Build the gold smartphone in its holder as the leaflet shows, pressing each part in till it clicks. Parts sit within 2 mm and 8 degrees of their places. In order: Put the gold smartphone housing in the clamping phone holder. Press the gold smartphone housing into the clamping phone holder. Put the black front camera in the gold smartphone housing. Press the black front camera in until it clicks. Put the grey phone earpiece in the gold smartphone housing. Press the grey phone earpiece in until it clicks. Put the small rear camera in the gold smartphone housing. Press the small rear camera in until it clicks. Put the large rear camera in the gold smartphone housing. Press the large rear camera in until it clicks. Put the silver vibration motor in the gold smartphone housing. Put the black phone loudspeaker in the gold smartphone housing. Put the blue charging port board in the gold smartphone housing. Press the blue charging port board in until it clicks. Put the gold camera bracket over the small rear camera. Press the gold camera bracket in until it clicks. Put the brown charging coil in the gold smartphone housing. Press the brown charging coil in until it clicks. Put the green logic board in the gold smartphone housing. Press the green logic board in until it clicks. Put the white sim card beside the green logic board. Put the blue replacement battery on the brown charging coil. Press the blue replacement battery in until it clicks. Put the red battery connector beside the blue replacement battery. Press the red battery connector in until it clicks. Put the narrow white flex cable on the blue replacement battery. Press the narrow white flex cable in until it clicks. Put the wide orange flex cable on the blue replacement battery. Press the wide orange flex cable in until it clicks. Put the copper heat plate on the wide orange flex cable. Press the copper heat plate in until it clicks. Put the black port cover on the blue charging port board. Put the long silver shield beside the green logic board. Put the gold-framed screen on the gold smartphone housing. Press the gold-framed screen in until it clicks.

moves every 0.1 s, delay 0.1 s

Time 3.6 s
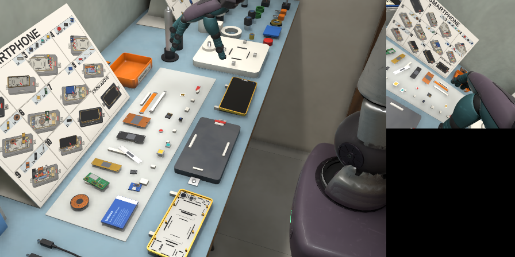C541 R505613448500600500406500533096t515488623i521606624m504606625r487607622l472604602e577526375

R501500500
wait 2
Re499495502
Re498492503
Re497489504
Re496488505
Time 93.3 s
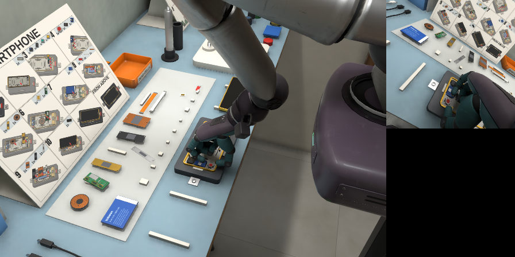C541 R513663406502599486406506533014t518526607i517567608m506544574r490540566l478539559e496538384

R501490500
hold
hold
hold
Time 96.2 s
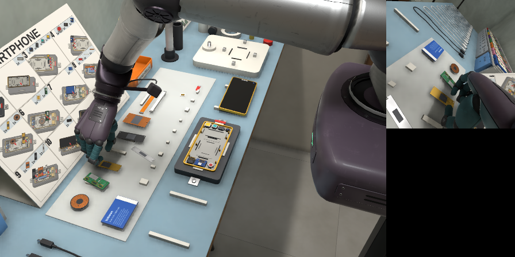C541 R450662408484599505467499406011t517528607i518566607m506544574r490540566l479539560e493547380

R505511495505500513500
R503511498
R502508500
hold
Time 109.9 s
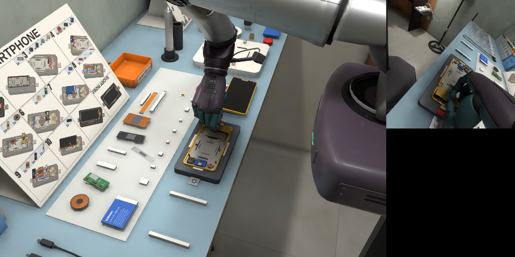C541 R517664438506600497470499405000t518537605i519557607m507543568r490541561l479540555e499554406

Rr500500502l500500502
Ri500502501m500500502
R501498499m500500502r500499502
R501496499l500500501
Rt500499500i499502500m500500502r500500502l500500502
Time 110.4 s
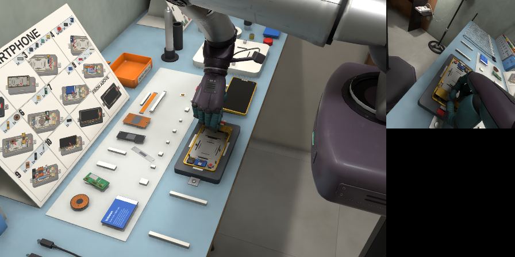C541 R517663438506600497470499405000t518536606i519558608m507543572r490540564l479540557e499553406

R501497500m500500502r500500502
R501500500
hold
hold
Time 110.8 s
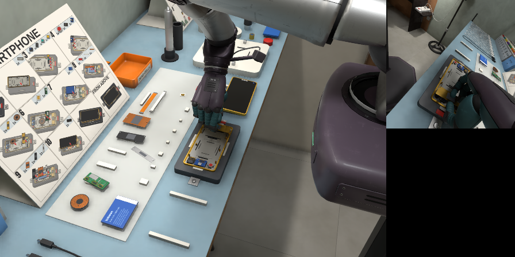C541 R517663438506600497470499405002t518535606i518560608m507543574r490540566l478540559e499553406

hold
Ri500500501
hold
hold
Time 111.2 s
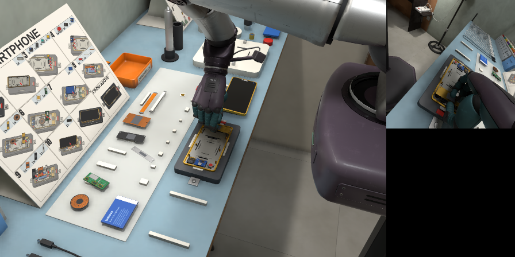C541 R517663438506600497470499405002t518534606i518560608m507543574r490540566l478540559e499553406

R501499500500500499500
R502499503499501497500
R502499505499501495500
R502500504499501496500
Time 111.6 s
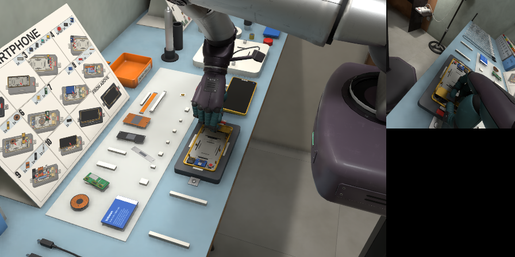C541 R518663438509600497470499405002t518534606i518560608m507543574r490540566l478540559e499554406

Ri500499499
R501502500
R501503500
hold
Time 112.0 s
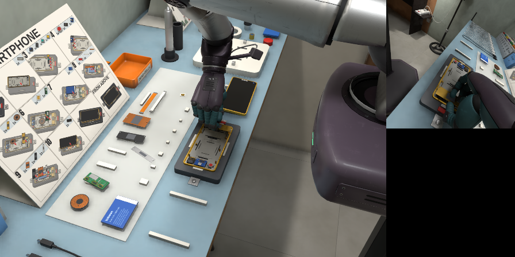C541 R518663439512599496469500405002t518534606i518559608m507543574r490540566l478540559e499555406

hold
hold
R500500499500501500500
R500500499500502500500
hold
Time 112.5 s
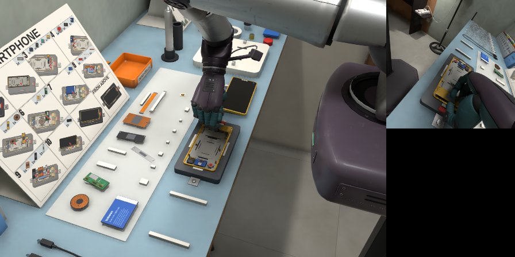C541 R518664439512599496468500405001t518534606i518559607m507543574r490540566l478540559e499555406

R501501500
R501502500i499501501
R501503500
hold
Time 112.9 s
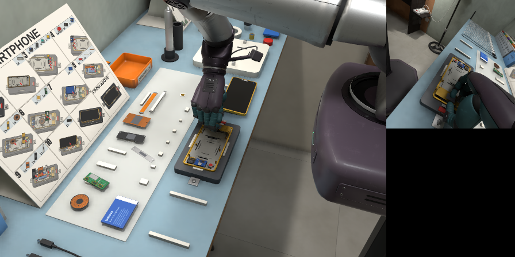C541 R518664439512599496467500406001t518534606i518559607m507543574r490540566l478540559e499555407

hold
hold
R501500500i499502502
hold
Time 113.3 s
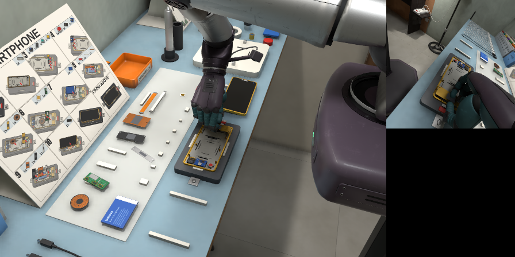C541 R518664439511599495467499406001t518535606i518559607m507543574r490540566l478540559e499555407

Ri499502502
Ri499502502
R501500500
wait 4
Rt500491502i498512501
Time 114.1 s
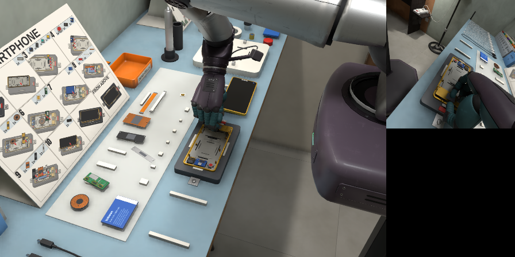C541 R518664439512599496467500406002t518534606i518559608m507543574r490540566l478540559e499555407

R500502499i498514501
Ri498515500
R499502497t500498499i498514501
Ri497513502
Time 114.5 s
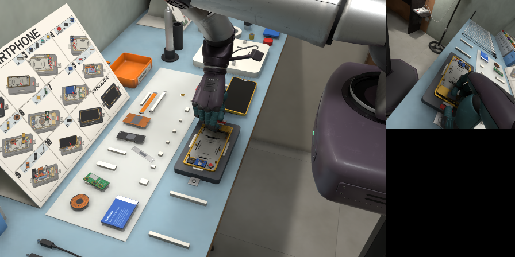C541 R518664440512599496467500406013t518526608i518565605m507543574r490540566l478540559e499555407

Ri497513503
R498500494i497513504
R497500492i497514504
R497500491
R496500489i497515505
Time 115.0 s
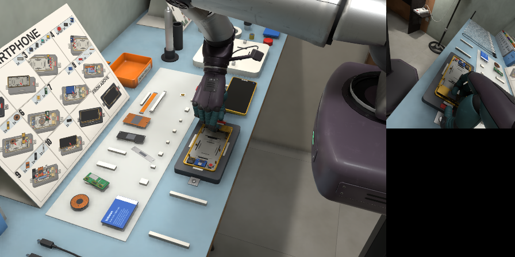C541 R518664440512599496467500406013t518526607i518565605m507543574r490540566l478540559e499555407

Ri497516505
hold
R497500491i496519505
Ri496520505
Ri496521505
hold
Ri496522505
Ri496523505
Ri495524505
Ri495525505
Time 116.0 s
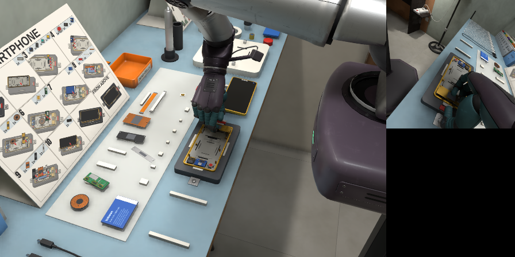C541 R518664440512599496467500406013t518526607i518565607m507543574r490540566l478540559e499555407

Ri495526505
hold
Ri495527505
Ri495528505
hold
Ri495529505
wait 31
R500499498500500500500
hold
R500500497
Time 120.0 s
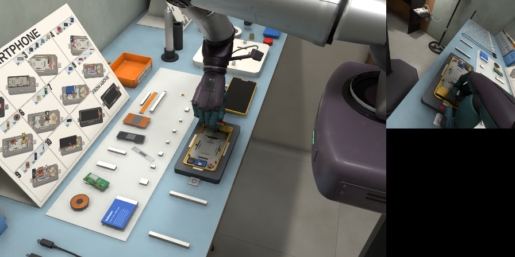C541 R519664441512599496467500406015t518526607i517569608m507543574r490540566l478540559e499555407

hold
Ri502487498
Ri502484497
Rt499496500i501495501
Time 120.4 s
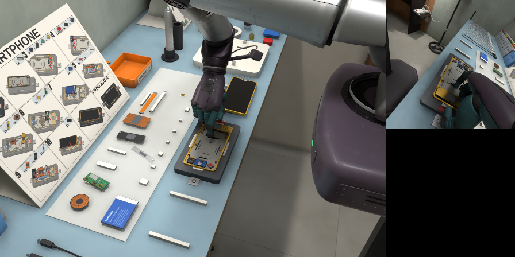C541 R518664439512599496467500406022t517526607i515582611m507543574r490540566l478540559e499555407

Rt499499499i500500502m500500499r500500499l501500499
Rt499496500i500499497m500500501r500500501l501499500
Ri501497496r500500501
Rr500500501
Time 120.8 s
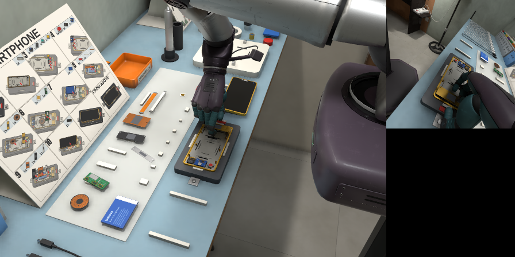C541 R518664439512599496467500406022t516522606i516576608m507543574r490540566l479539559e499555407

Ri500496499
Rt500502499i500497499m500500499r500500499
Rt501500500i500497500
Rt500502500i500499500
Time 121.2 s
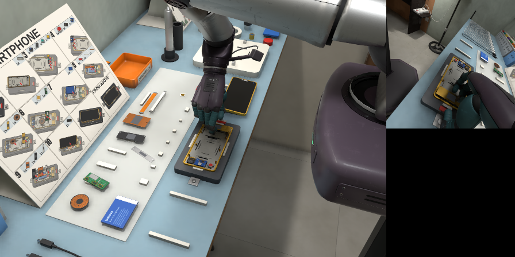C541 R518664439512599496467500406021t516522606i517573608m507543574r490540566l479539559e499555407

Rt500499500
Rm500500501
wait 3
R500500499
R499500496
R497499493
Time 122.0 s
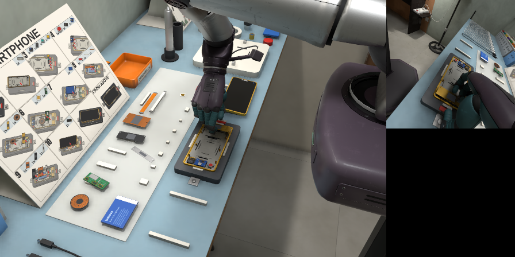C541 R518664439512599496467500406022t516521606i517573608m507543575r490540566l479539559e499555406

R498494493
R500490498
R504492509503500499500
R506497518506500498500
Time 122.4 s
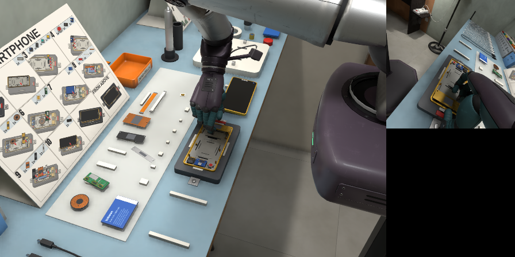C541 R518661439512599498467502406022t516521606i517573608m507543575r490540566l479539559e498553405

R505502517506500498500
R504505509
R502506502
hold
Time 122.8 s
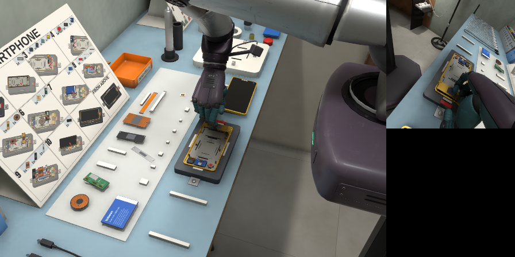C541 R519663443514599502467506406021t516521606i517572607m507543575r490540566l479539559e499554406

hold
hold
R501494500
R501488500
R501488499
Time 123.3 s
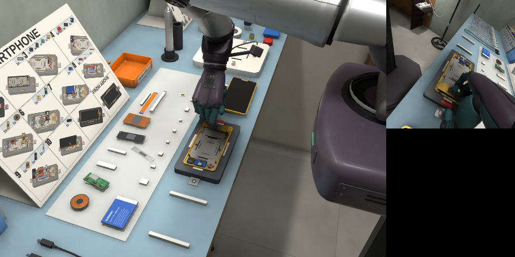C541 R519661443514599502467507406022t516521606i517572607m507543575r490540566l479539559e499553405

R501493499
hold
hold
hold
R492497493500498501500t500498500i500503500
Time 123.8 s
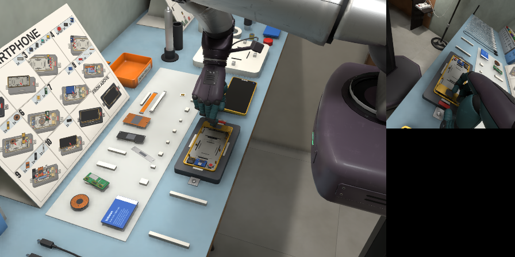C541 R519660443514599502467507406022t516521606i517572607m507543575r490540566l479539559e499552405

R481495485499496501500
R468496474499494501500i500502500
R459498467499492500500
R453499463498491500500
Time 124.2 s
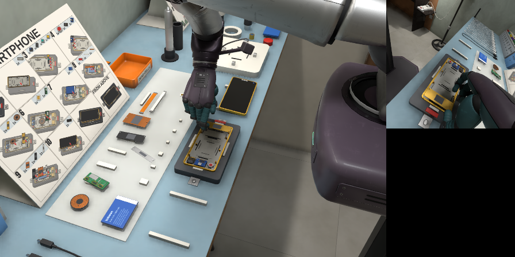C541 R509659435513599502474505404025t517519606i517575607m507543575r490540566l479539559e496549397

R452499463498491500500
R452499463498491501500
R452499462498491501500
R452499462498491501500
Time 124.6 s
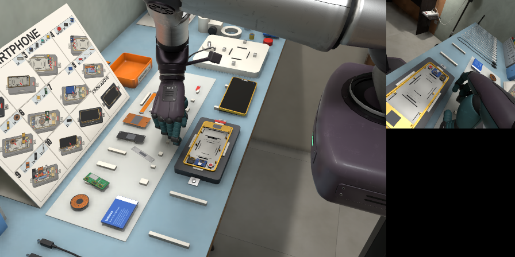C541 R490658421513599501485503401025t517519606i517575607m507543575r490540566l479539559e494548385

R452500462498491501500
R453500463498491501500
R453499463498492500500
R453499463498492500500
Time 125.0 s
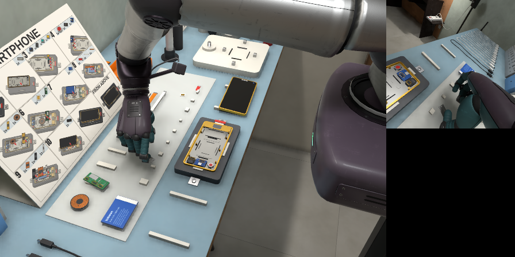C541 R470659406513599500498500400025t517519606i517575607m507543575r490540566l479539559e493550376

R452499463498491501500
R452499463498491501500
R452499463498491501500
R453500464498491501500
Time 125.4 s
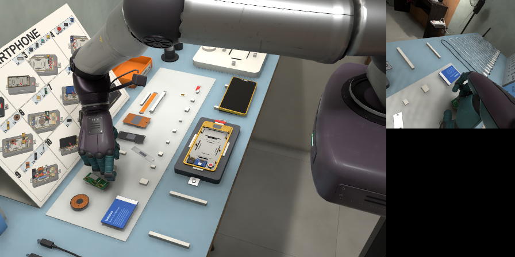C541 R452659392513599499509498400025t517519606i517575607m507543575r490540566l479539559e492555372

R455502465498492500500
R464505471499493500500
R474508480499495500500
R487507490
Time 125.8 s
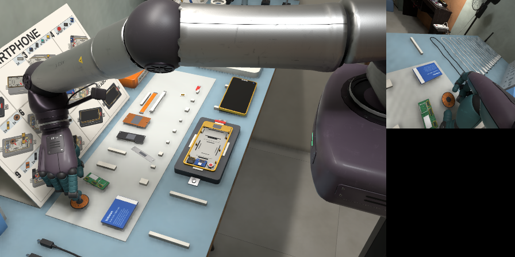C541 R440660382513599499518497402025t517519606i517575607m507543575r490540566l479539559e491566373

hold
hold
R501499500
hold
R502500500
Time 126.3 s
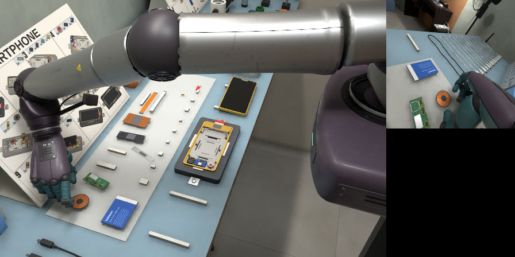C541 R438661381513599499518496402025t517519606i517575607m507543575r490540566l479539559e492568374

R507506497
R511512494
R509515494
R505513498
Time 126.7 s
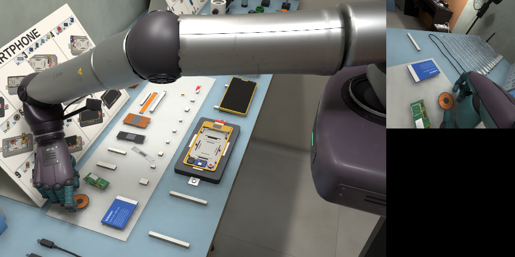C541 R441665379513599499518496402025t517519606i517575607m507543575r490540566l479539559e492569372

R502508500
hold
hold
hold
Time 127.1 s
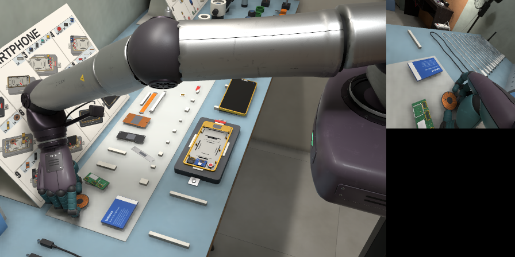C541 R441667379513599499518496402025t517519606i517575607m507543575r490540566l479539559e492570373

hold
hold
R502499501
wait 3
Rt500504500i500495500
hold
hold
Ri500498500
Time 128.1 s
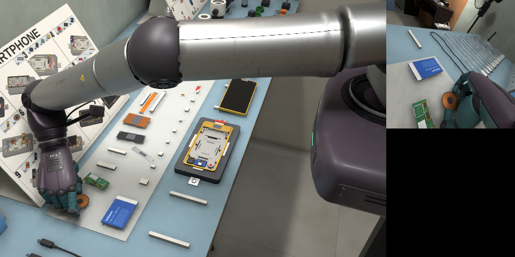C541 R441667379513599499518496402020t517522606i517571608m507543575r490540566l479539559e492570373

Rt500498500m500500499
Rm500500497r500501498l500501498
R501498501t500501499i500497499
R501496501t500501500m500500497r500500498
R502493501r500500498l500500499
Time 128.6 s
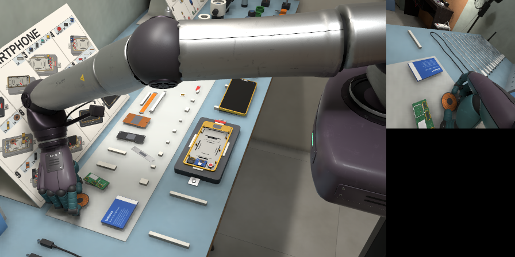C541 R441667379513599499518496402020t517521606i517570608m507543571r490540564l479540557e492570373

R502492500
R502492500
hold
hold
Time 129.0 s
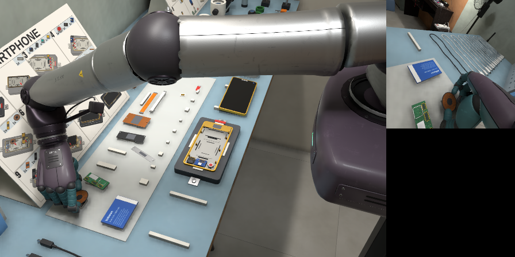C541 R441665379513599499518496402020t517521607i517569607m507543570r490541563l479540557e491568372

hold
R508489504
R517481509t500502500
R533480518
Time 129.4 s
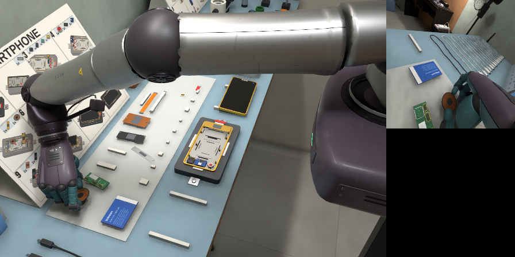C541 R443662381513599499518496402019t517521607i517569607m507543570r490541563l479540557e491564370

R547487526i500498500
R555494531t500501499
R557498532t500501499
R558500533
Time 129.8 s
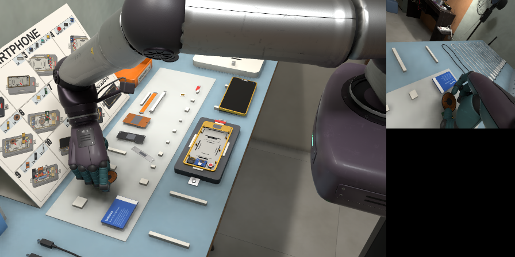C541 R464659392512599499518496402018t517523607i517569608m507543570r490541563l479540557e492553368

R559500533
R558499532
R558499532
R558499532m500500501r500500501e500499513
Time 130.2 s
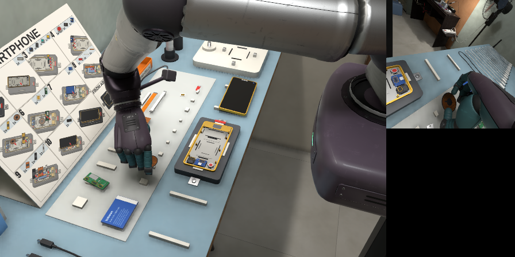C541 R485658404512599499518496402018t517523606i517568608m507543571r490541563l479540557e493549371

R558500533l500500501
R558502532
R555505531m500500501r500500501
R545509524
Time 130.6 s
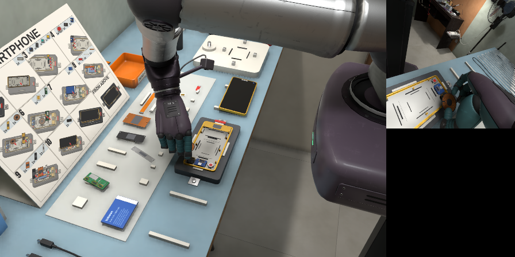C541 R503659414512599499518496402017t517523606i517568608m507543572r490541564l479540558e493550378

R531512517
R517512509m500500501l500500501
R508511504
R502507500
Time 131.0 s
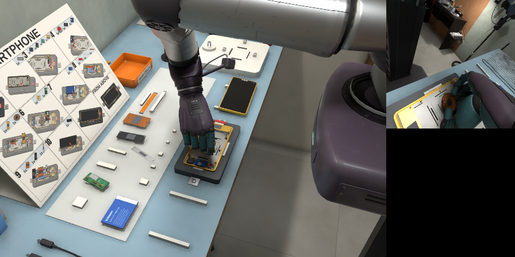C541 R511664419513599499518496402017t517523606i517567607m507543573r490540564l478540558e493553383

Rr500500501
hold
hold
hold
Ri500502500
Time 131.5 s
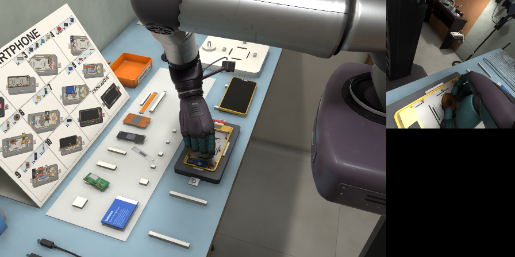C541 R511665419513599499518496402017t517523606i517567607m507543573r490540565l478540559e493554383

hold
Rt500498500i500504500m500500501
Rt499496500i499506500r500500501l501499501
Rt499495500i499506500
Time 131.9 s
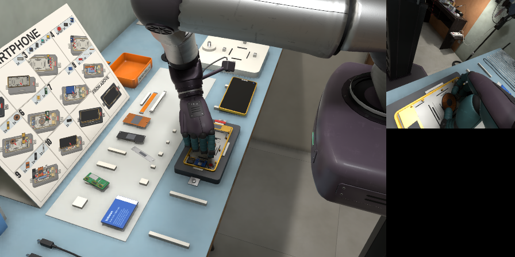C541 R511665419513599499518496402020t517522606i517571607m507543573r490540565l478540559e493554383

hold
Rt500498500
hold
Rt501499500
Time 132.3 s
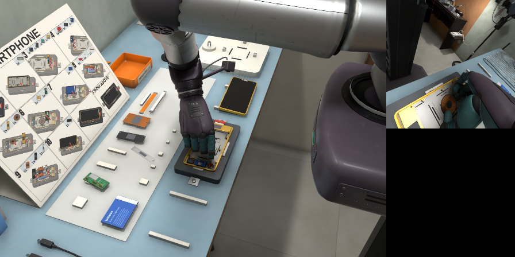C541 R511664419513599499518496402026t516518606i516576607m507543574r490540566l479539560e493554383

R501497500
R501493500
R501492500
R501494500
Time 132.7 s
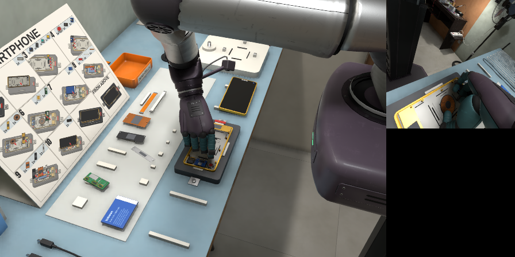C541 R511663419513599499518496402027t517518606i516576607m507543574r490540566l479539560e493553383

hold
hold
hold
Rt500501500
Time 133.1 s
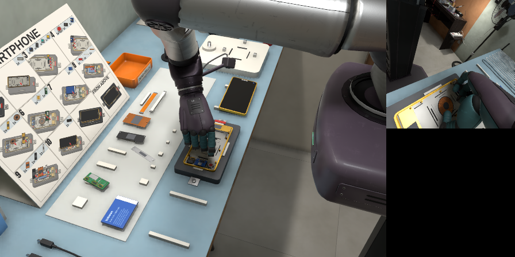C541 R511662419513599499518496402027t517518606i516576607m507543574r490540566l479539560e493552383

R501500502t500506500i501494500
R500500507503500501500t501512500i502488500
R499501512505500502500i501488500
R498501515507500502500i500495500
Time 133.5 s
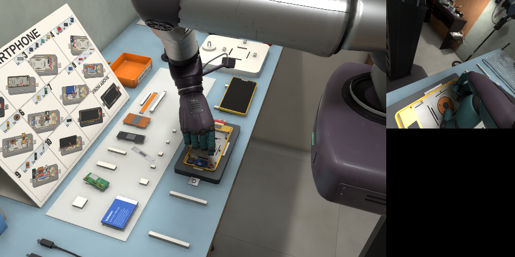C541 R511662420512599501518498402014t517526607i518567608m507543574r490540566l479539560e493552383

R498502516507500501500t500503500i500497500
R499503511505500501500t499497500
R500505505t499495499i500497499m500500499r500500498l500501498
R501505502t500502500i500499500m500500501r499500500l500501500
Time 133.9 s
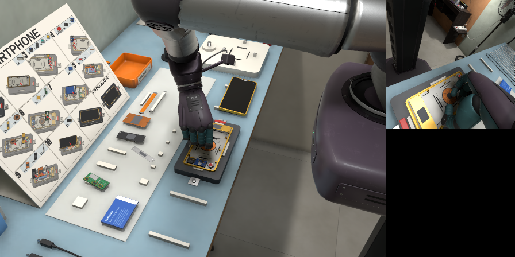C541 R510663425511599508518506402009t517528606i518563608m507543574r490540566l479539560e493553383

R501504500t501504500r500500501
Rr500500501l500500501
Rt500499500i500499500
Rt500499500i500498500m500500498r500500498l500500499
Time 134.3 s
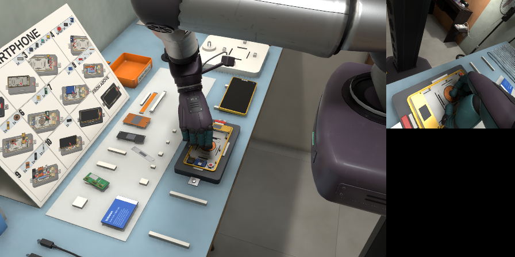C541 R510665425511599508518506402007t518530606i518561607m507543574r490540566l479539559e493553383

R501500499l500500498
R501500498i500499500m500500497r500500497l500500498
R501500498t500501500l500500498
R500500497t500502500i500502501m500500502r500500502l500500501
Rt500502500r500500502
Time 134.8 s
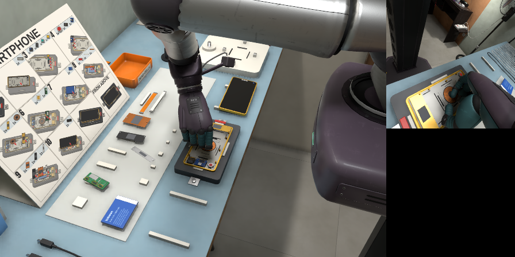C541 R510665425511599508518506402005t518531606i518560607m507543572r490540564l478540557e493553383

R501500497r500500502
Ri499502501r500500501l501500501
R501500498i499502501
R501500498
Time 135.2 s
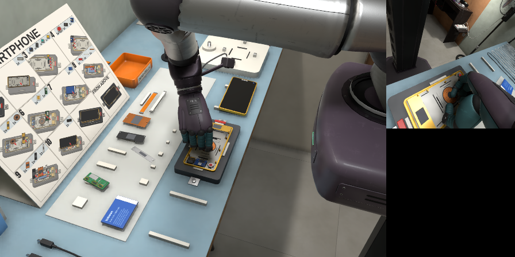C541 R510665424511599508518506402005t518532606i518561607m507543574r490540566l479539559e493553382

R501500497
hold
R501501499
hold
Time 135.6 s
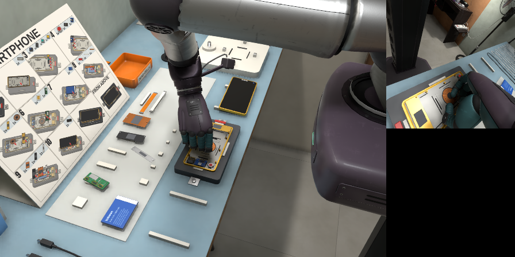C541 R510665423511599508518506402005t518532606i518561607m507543574r490540566l479539559e492553382

hold
R501501500i499502501
Ri499502502
R501500500
R501494501501500500500
R501488502
R501488502
